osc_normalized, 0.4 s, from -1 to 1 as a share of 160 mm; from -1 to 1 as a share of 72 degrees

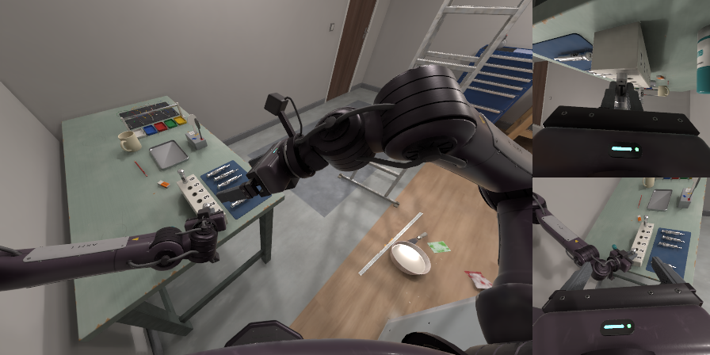R 396 23 369, 33 72 -61, 86 -49 -11, 110. L 507 166 95, 82 17 -55, -20 98 1, 18. Camera 136 -7 629, 70 -6 -71, -8 -100 0

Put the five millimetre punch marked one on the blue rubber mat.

[0.000, 0.000, 0.000, 0.000, 0.000, 0.000, -1.00, -0.002, -0.004, 0.088, 0.000, 0.000, 0.000, 1.00]
